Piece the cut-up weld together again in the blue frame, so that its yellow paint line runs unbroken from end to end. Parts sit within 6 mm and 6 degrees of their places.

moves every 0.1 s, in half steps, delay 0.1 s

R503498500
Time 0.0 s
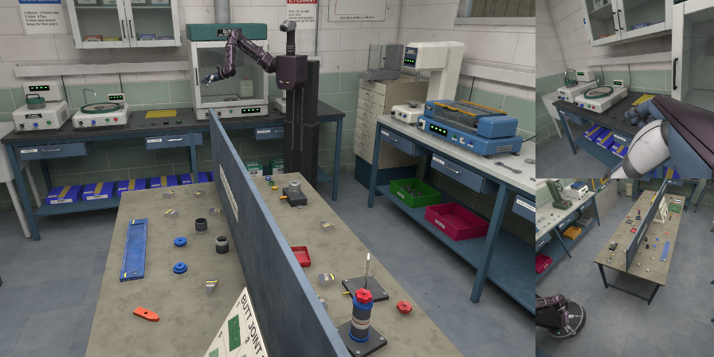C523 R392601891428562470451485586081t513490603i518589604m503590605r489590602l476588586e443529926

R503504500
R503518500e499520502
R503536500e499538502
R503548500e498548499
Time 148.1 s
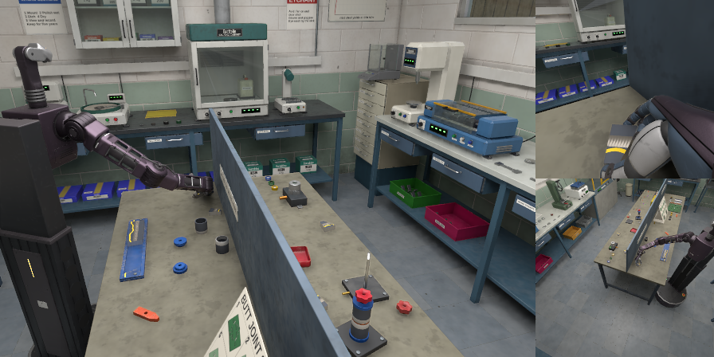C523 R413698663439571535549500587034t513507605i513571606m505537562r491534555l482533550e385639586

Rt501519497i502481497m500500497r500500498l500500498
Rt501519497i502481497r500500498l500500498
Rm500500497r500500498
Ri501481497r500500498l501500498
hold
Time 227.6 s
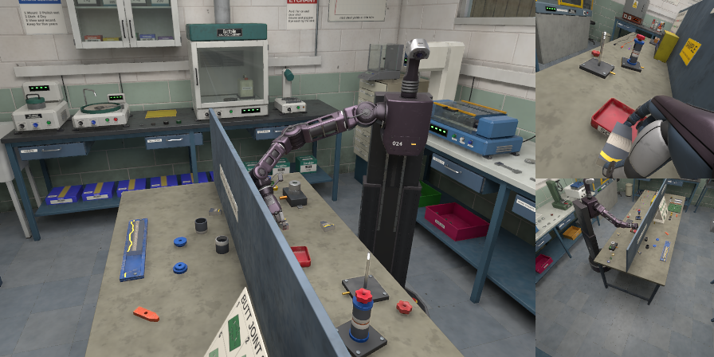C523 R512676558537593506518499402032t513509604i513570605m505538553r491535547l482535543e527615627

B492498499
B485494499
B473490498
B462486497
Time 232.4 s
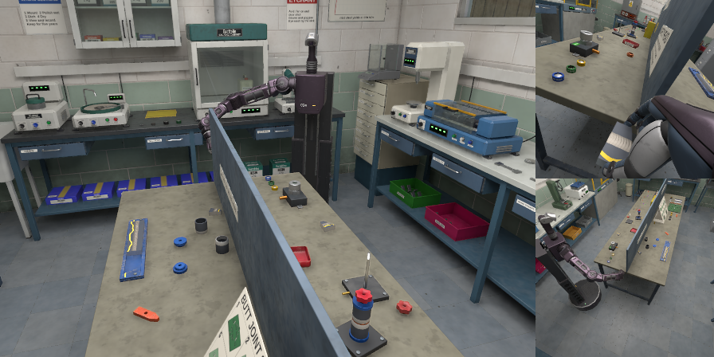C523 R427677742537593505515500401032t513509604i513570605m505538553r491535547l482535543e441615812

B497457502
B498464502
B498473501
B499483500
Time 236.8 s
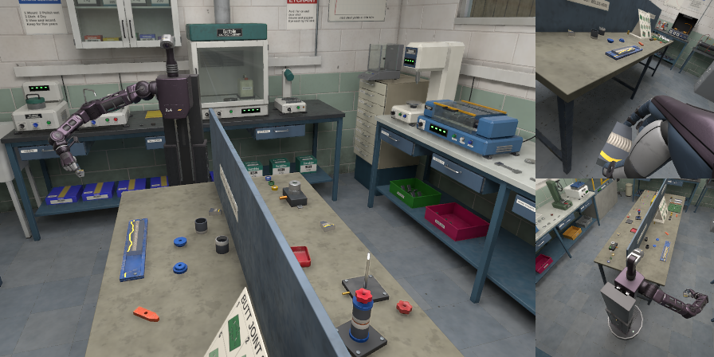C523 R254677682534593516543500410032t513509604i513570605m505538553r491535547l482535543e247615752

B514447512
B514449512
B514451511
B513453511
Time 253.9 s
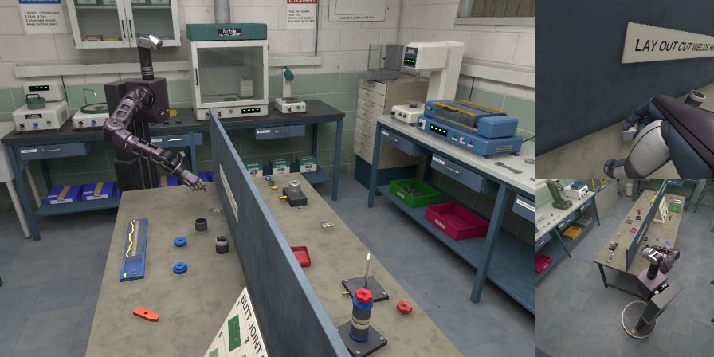C523 R422676631533586538575500434028t512512604i513567605m505537563r492534556l483533550e330611643

R507498488508538493500
R507502488506540492500
R507504488506540492500
R505506486504540491500
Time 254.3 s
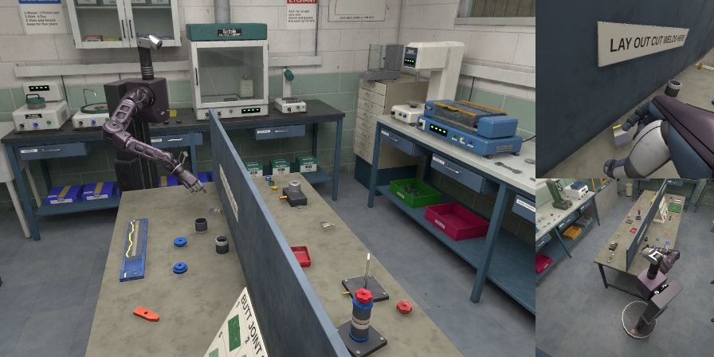C523 R424676628547583531556500417028t512512604i513567605m505537563r492534556l483533550e329615645

R506506485503540492500
R506508485503540492500
R506510485503540490500
R507514488503540490500
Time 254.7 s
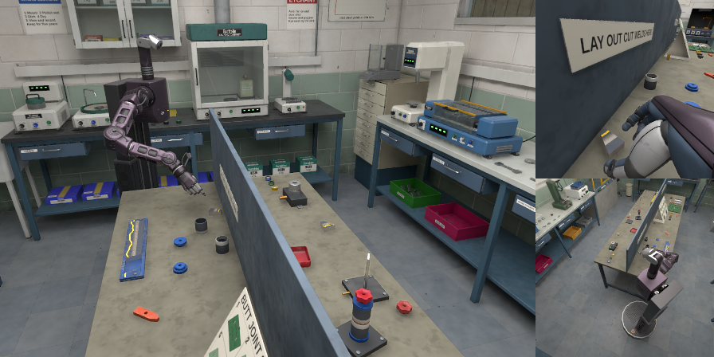C523 R425678624559579519531500405028t512512604i513567605m505537563r492534556l483533550e328624648

R507516488502540491500
R507522488502540491500
R508526489500538490500
R508534489499534492500
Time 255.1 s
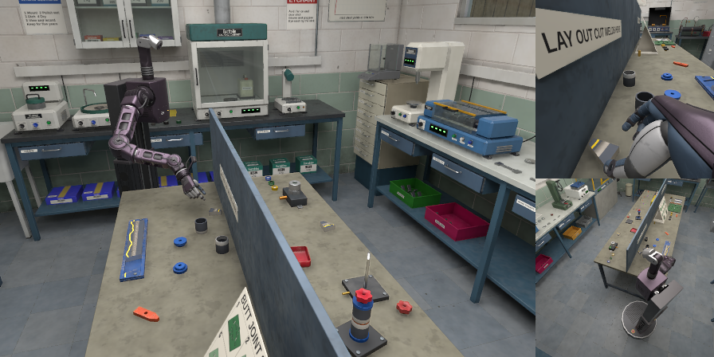C523 R427682621567574503504500400028t512512604i513567605m505537563r492534556l483533550e332636654

R507540490498530493500
R504542495498522496500e525536529
R503536500500512497500
R502524501
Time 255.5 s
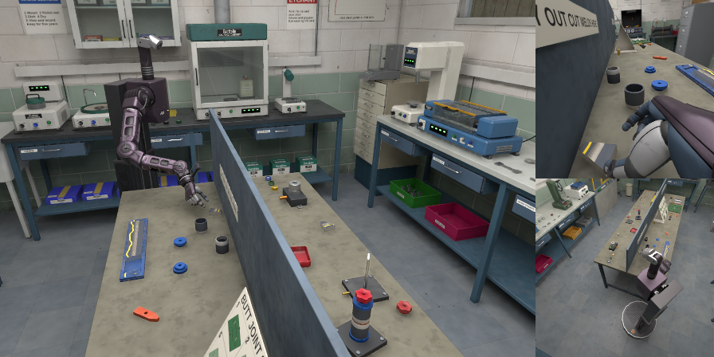C523 R428690619569572492488500401028t512512604i513567605m505537563r492534556l483533550e337644661

R500508503500502500500
hold
hold
hold
hold
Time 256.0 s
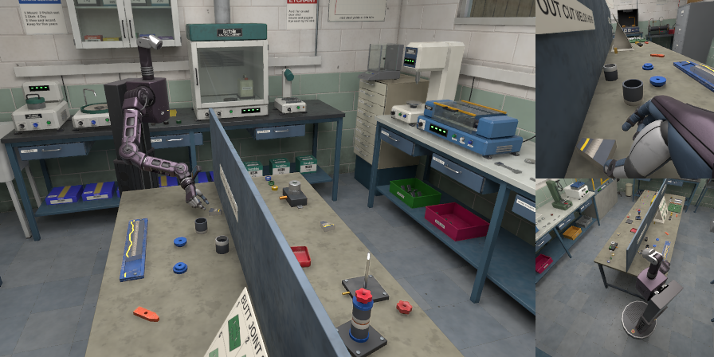C523 R428691619569572491487500401028t512512604i513567605m505537563r492534556l483533550e337644661

hold
R500498500
hold
R502498501
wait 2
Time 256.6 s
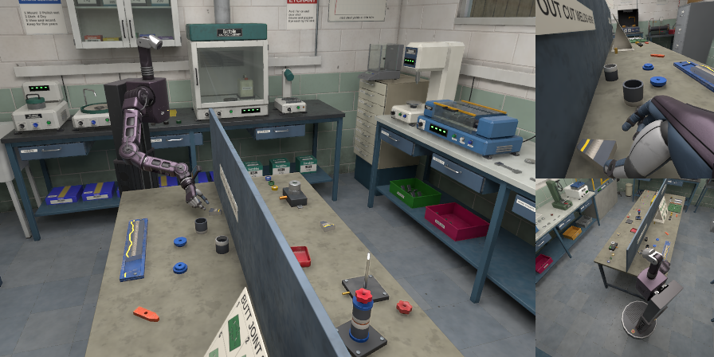C523 R428691618569572491487500401028t512512604i513567605m505537563r492534556l483533550e337644661

hold
R512508501
R524518501
R534526501
R534524501498500499500t500501500
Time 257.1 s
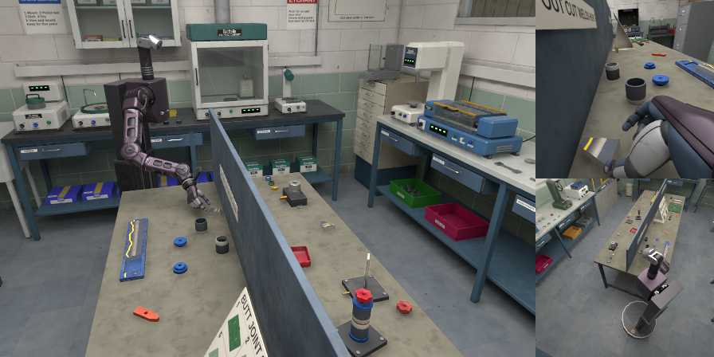C523 R432694618569572491487500401028t512512604i513567605m505537563r492534556l483533550e343646664

R529520502t500506500i500494500m500500499r500500499
R519512502t500503500i500497500m500499500r501500500
R509506502t501508499i501493499m500500499r500500499
Rt500499500i500501500m500500501r500500501
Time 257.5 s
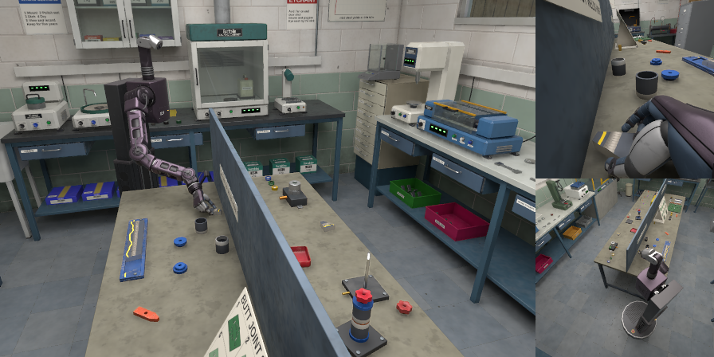C523 R437698618569572491487500401022t512515604i513564605m505536562r492534555l483533550e348648666

Rt500499500i500501500
R500498503t500502500i500497500
Rt500504500i500495500
hold
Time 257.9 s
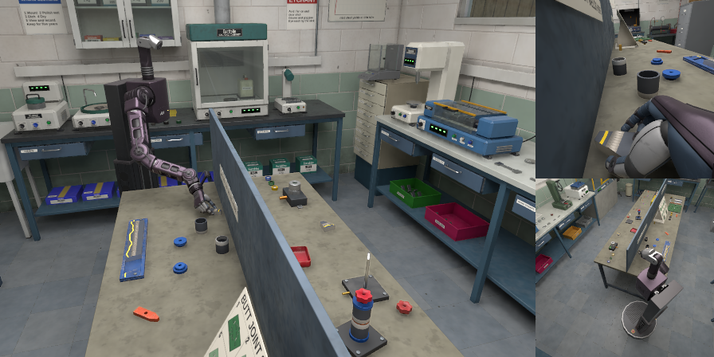C523 R437698618569572491487500401018t513518604i513561605m505537563r492534556l483533550e349648667

Rt500504500i500496500m500500499
Rt500499500i500499500
Rt500506499i500493499r500500499
Rt501511498i501488497m500500497r500500497l500500498
Rt501514497i501487497
Rt501515496i502486496m500500497
Rt501515496i502486496m500500497r500500498l501500498
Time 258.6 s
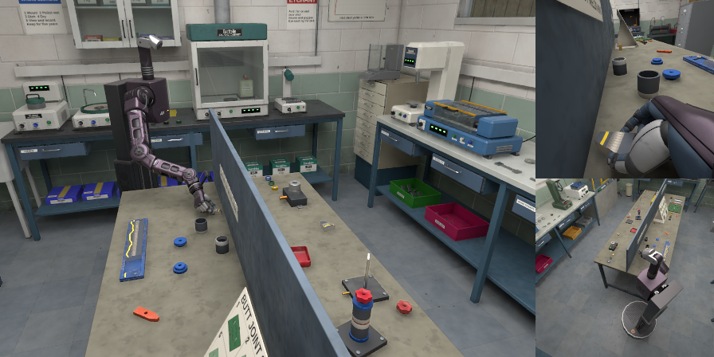C523 R437698618569572491487500401014t513520604i513557605m505537560r492534553l482533548e349648667

Rt501515496i502485496r500500498
Rt501515496m500500497r500500498l501500498
Rr500500498l500500498
Rt501516496i502484495m500500497r500500498
R492498504r500500498l500500498
